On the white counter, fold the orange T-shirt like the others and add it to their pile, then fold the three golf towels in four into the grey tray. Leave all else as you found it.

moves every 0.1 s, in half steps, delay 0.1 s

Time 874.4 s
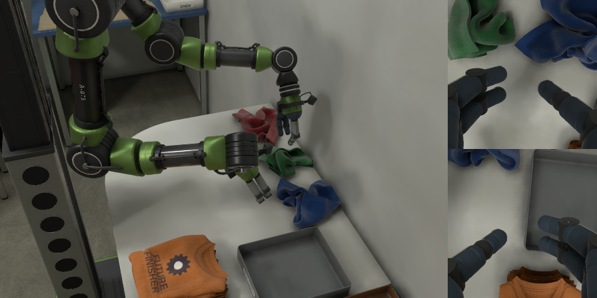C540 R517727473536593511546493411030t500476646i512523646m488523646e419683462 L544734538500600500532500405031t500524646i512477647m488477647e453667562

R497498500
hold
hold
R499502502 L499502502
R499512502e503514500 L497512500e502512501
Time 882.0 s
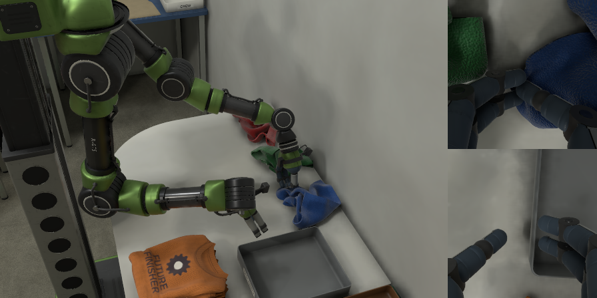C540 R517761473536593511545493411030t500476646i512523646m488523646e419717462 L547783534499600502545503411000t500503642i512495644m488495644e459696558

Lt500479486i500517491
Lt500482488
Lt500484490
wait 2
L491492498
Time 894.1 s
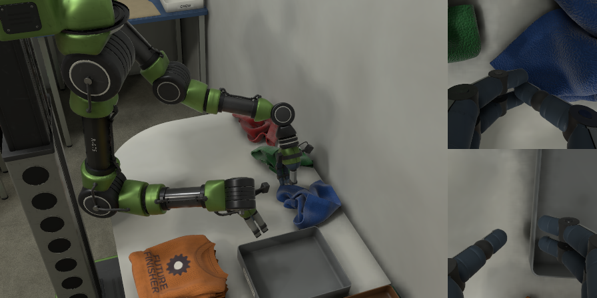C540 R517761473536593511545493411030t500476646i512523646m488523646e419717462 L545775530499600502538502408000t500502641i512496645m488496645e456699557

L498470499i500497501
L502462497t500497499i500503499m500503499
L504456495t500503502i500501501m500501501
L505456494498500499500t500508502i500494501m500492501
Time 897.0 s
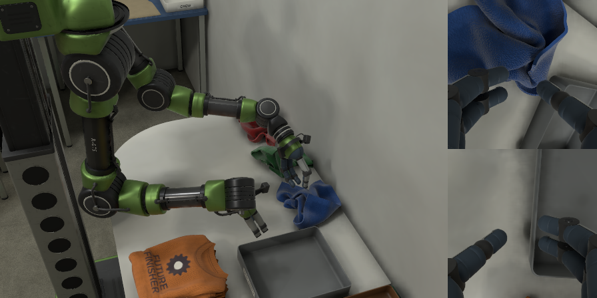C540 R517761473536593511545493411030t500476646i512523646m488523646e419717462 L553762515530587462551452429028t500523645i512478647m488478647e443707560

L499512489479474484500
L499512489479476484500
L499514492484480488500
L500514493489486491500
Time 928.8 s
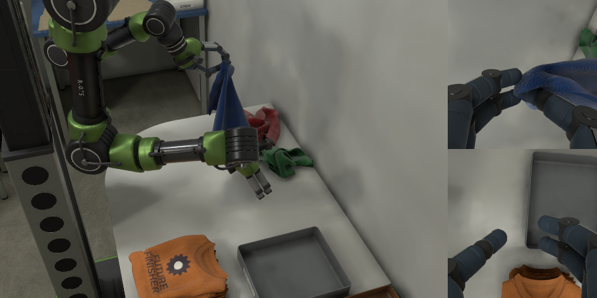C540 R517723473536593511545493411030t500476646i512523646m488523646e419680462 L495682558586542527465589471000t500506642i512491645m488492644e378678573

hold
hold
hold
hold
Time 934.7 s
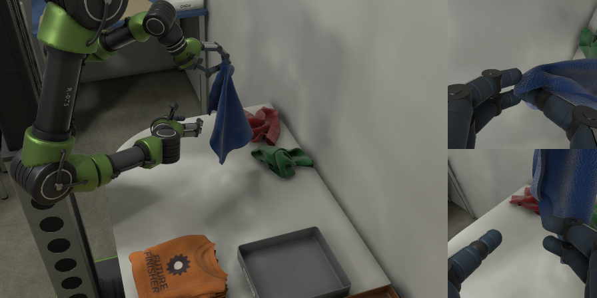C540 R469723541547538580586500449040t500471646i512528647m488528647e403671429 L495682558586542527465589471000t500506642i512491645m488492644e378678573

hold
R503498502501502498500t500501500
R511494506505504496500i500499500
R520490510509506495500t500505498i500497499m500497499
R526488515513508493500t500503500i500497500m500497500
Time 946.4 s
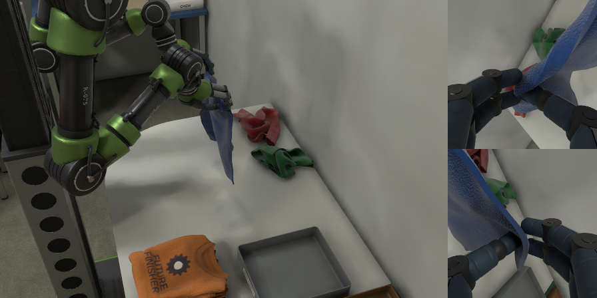C540 R495696526567562540572431487000t500492642i512507644m488508644e414677442 L482696565577563508452566442000t500506642i512492645m488493644e366675562

hold
hold
hold
hold
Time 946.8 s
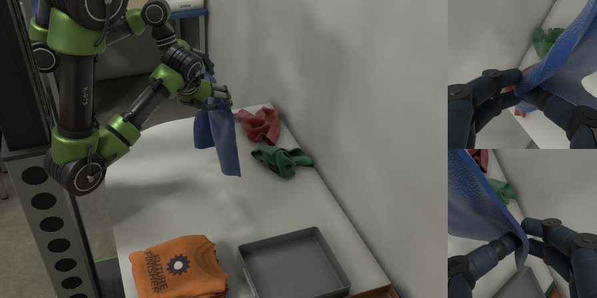C540 R495696526567562540572431487000t500492642i512507644m488508644e414677442 L482696566577563508452566442000t500506642i512492645m488493644e366675562

hold
hold
hold
hold
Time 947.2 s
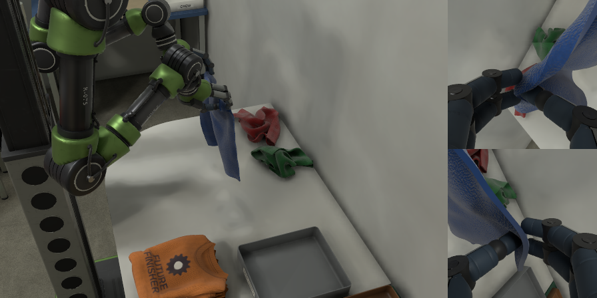C540 R495696526567562540572431487000t500492642i512507644m488508644e414677442 L482696566577563508452566442000t500506642i512492645m488493644e366675562

hold
hold
hold
hold
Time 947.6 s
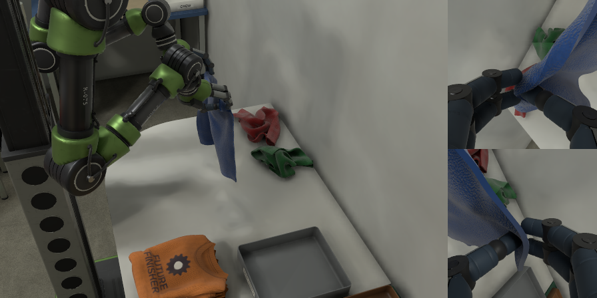C540 R495696526567562540572431487000t500492642i512507644m488508644e414677442 L482696566577563508452566442000t500506642i512492645m488493644e366675562

hold
hold
hold
hold
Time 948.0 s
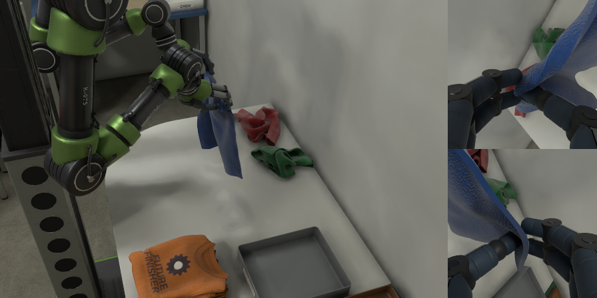C540 R495696526567562540572431487000t500492642i512507644m488508644e414677442 L482696565577563508452566442000t500506642i512492645m488493644e366675562

hold
hold
hold
hold
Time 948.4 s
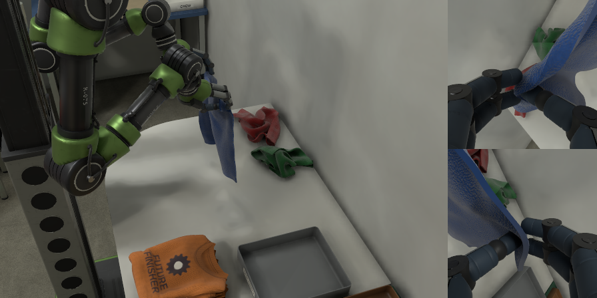C540 R495696526567562540572431487000t500492642i512507644m488508644e414677442 L482696565577563508452566442000t500506642i512492645m488493644e366675562

hold
hold
hold
hold
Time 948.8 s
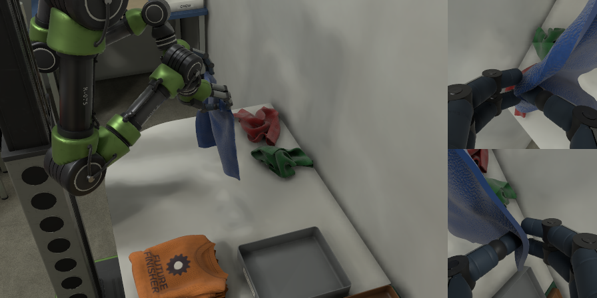C540 R495696526567562540572431487000t500492642i512507644m488508644e414677442 L482696565577563508452566442000t500506642i512492645m488493644e366675562

hold
hold
hold
hold
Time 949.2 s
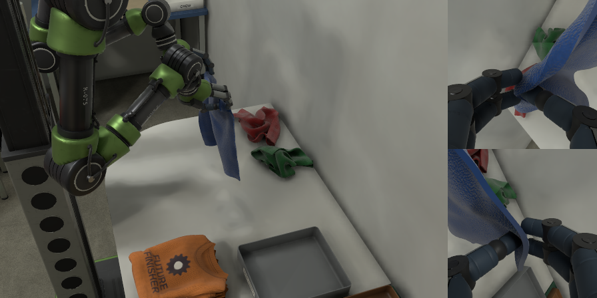C540 R495696526567562540572431487000t500492642i512507644m488508644e414677442 L482696565577563508452566442000t500506642i512492645m488493644e366675562

hold
hold
hold
hold
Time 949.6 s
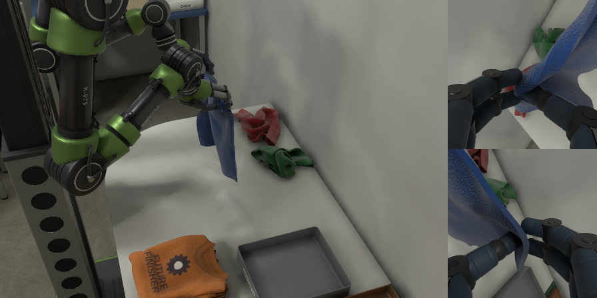C540 R495696526567562540572431487000t500492642i512507644m488508644e414677442 L482696565577563508452566442000t500506642i512492645m488493644e366675562

hold
hold
hold
hold
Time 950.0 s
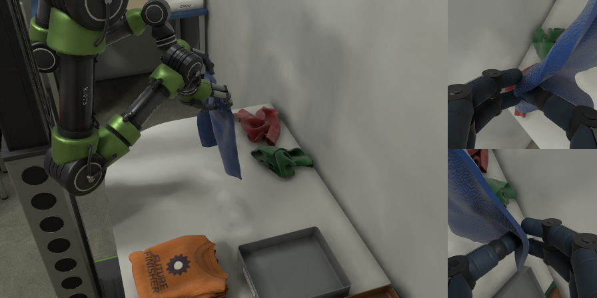C540 R495696526567562540572431487000t500492642i512507644m488508644e414677442 L482696565577563508452566442000t500506642i512492645m488493644e366675562

hold
hold
hold
hold
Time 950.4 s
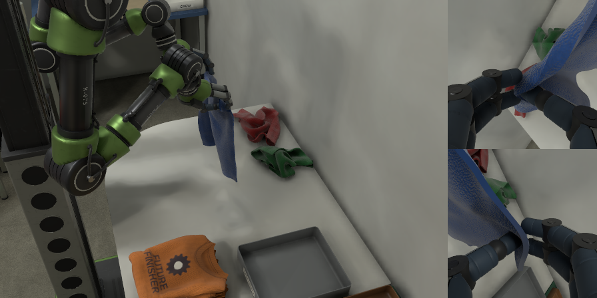C540 R495696526567562540572431487000t500492642i512507644m488508644e414677442 L482696565577563508452566442000t500506642i512492645m488493644e366675562

hold
hold
hold
hold
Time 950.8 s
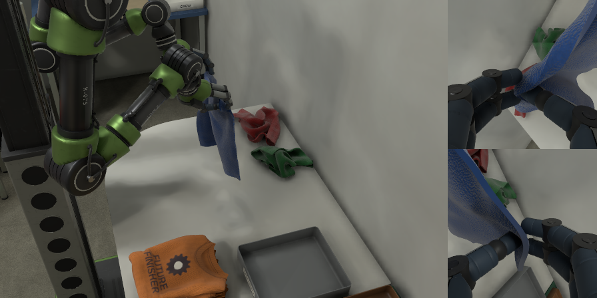C540 R495696526567562540572431487000t500492642i512507644m488508644e414677442 L482696565577563508452566442000t500506642i512492645m488493644e366675562

hold
hold
hold
hold
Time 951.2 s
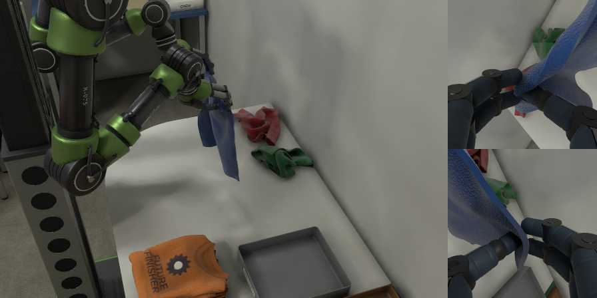C540 R495696526567562540572431487000t500492642i512507644m488508644e414677442 L482696565577563508452566442000t500506642i512492645m488493644e366675562

hold
hold
hold
hold
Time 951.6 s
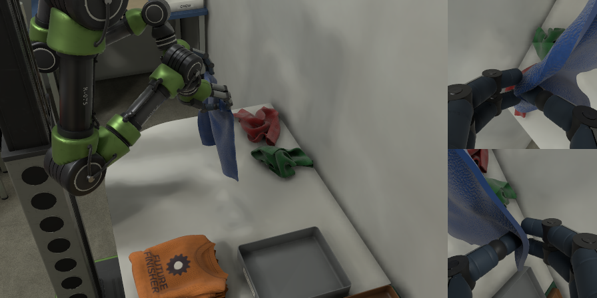C540 R495696526567562540572431487000t500492642i512507644m488508644e414677442 L482696565577563508452566442000t500506642i512492645m488493644e366675562

hold
hold
hold
hold
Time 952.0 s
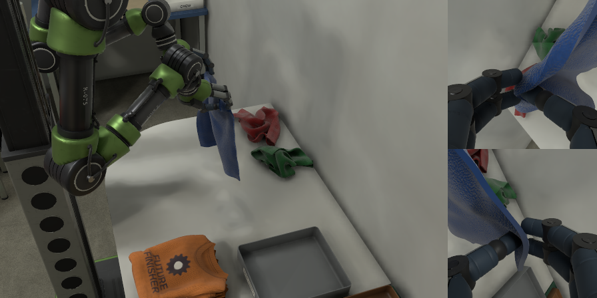C540 R495696526567562540572431487000t500492642i512507644m488508644e414677442 L482696565577563508452566442000t500506642i512492645m488493644e366675562

hold
hold
hold
hold
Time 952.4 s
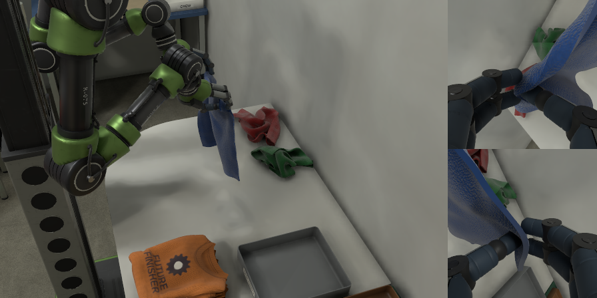C540 R495696526567562540572431487000t500492642i512507644m488508644e414677442 L482696565577563508452566442000t500506642i512492645m488493644e366675562

hold
hold
hold
hold
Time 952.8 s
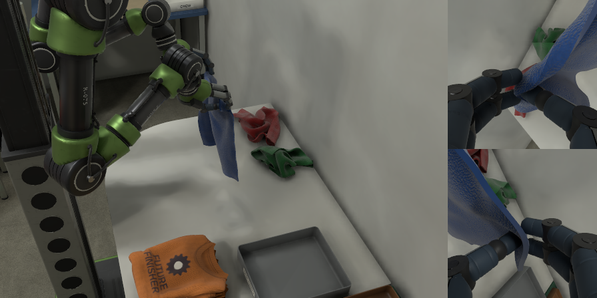C540 R495696526567562540572431487000t500492642i512507644m488508644e414677442 L482696565577563508452566442000t500506642i512492645m488493644e366675562

hold
hold
hold
hold
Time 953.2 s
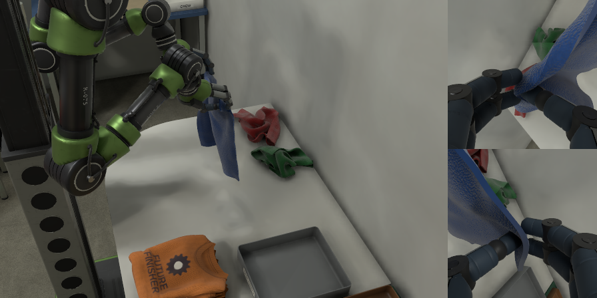C540 R495696526567562540572431487000t500492642i512507644m488508644e414677442 L482696565577563508452566442000t500506642i512492645m488493644e366675562

hold
hold
R500496500500500497500 L498504499496498499500
R502494501498500496500 L498508499491498495500
R504486505498500493500 L498518499482496491500
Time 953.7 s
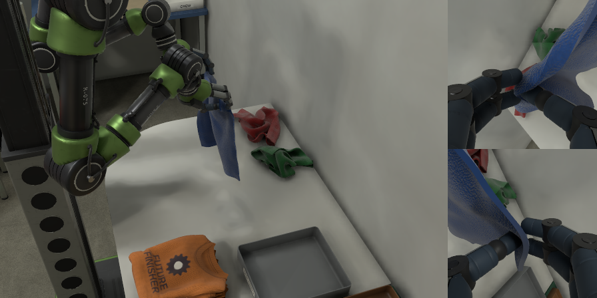C540 R495696526567562540571431487000t500492642i512507644m488508644e415677442 L482696565577563508452566442000t500506642i512492645m488493644e366675562

R505480506497502490500 L498526499475496486500
R507476510495502486500 L498532499469494484500
R506474512494504485500 L500536497465492483500
R506474515495502484500 L501538496462490481500
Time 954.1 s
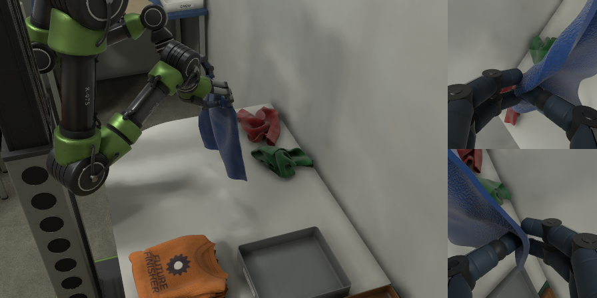C540 R496693527570560539568428488000t500492642i512507644m488508644e416678442 L483700565581559502457561433000t500506642i512492645m488493644e362673558

R508474516495502484500 L502540494460490480500
R508474519495502484500 L502538491460490480500
R506474522495504484500 L503536490460490480500
R505476524494504485500 L504536485460490480500
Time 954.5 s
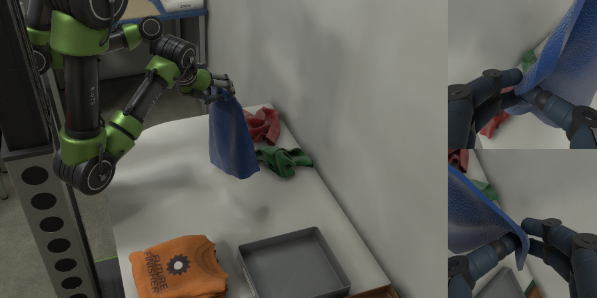C540 R497689530576554536561421490000t500492642i512507644m488508644e420678443 L483706564587550495467548419000t500506642i512492645m488492644e360671551

R502478527494504485500 L505536484460492480500
R501480528495502484500 L506534482462492481500
R500480530495502484500 L507532480462492481500
R500482530495502484500 L509530479460490480500
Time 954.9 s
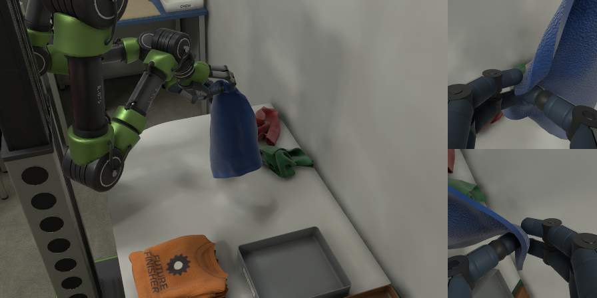C540 R498685534581548532553416491000t500492641i512508644m488508644e424679446 L484712561592538489476532408000t500506642i512492645m488492644e360670548

R500484533495502484500 L510528477460490480500
R498488532494502485500 L510526477463492482500
R498488529495502486500 L509522479467492484500
R497492523497502490500 L506516482474494488500
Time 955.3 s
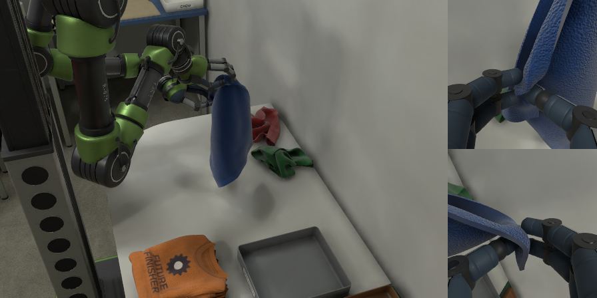C540 R499682539586541530545411493000t500492641i512508644m488508644e427680450 L486717557596525487484512402000t500506642i512492645m488492644e361671549

R498494516499502492500 L504510488480496490500
R497496510 L503506492
L501502496
hold
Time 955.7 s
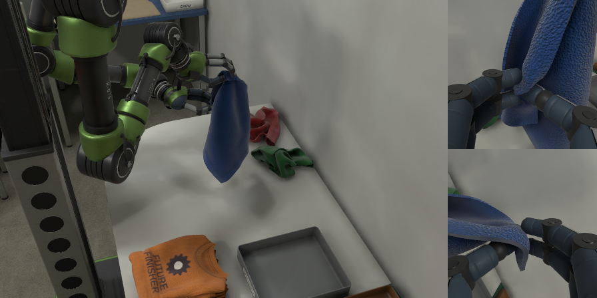C540 R499681542588537528540409494000t500492641i512508644m488508644e429680452 L487719555598518487487501401000t500506642i512492645m488492644e362672552

hold
hold
hold
hold
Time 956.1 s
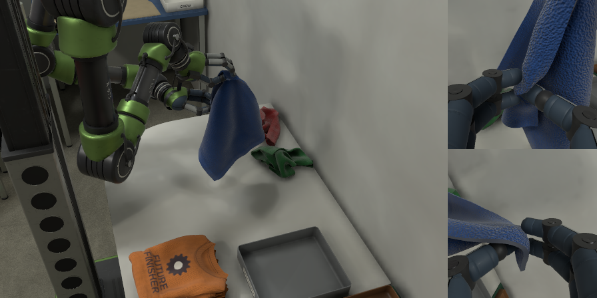C540 R499681543589537528540409494000t500492641i512508644m488508644e429680453 L487719555598517487487500401000t500506642i512492645m488492644e362672552

hold
L498500499t500480488i500518491m500517492
Lt500483490i500515493m500514494
Lt500485492i500514494m500513495
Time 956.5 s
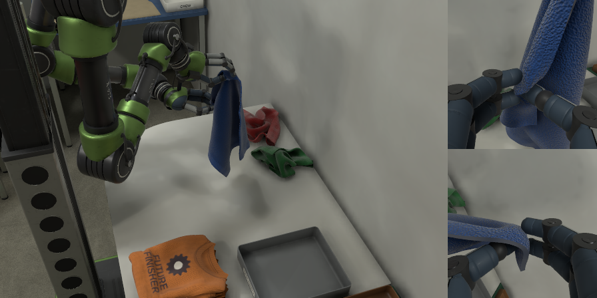C540 R499681543589537528540409494000t500492641i512508644m488508644e429680452 L487719555598517487487500401000t500506642i512492645m488492644e362672552

Lt500490496i500509497m500508497
Lt500503501i500499500m500498500
Lt500510503i500494501m500493502
Lt500511503i500493501m500492502
